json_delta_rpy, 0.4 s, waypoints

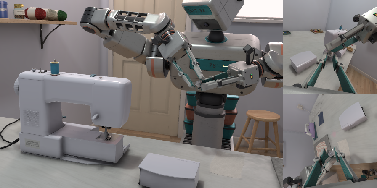R 570 -44 284, 50 58 -65, -7 -72 -69, 31. L 555 -14 263, 47 -84 -27, -86 -50 6, 22. Camera 1520 37 452, -94 -26 -24, -28 96 4

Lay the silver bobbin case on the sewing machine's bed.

{"right": {"position": {"x": -2.5, "y": 1.8, "z": -2.2}, "grip": 0.00}, "left": {"grip": 0.00}}
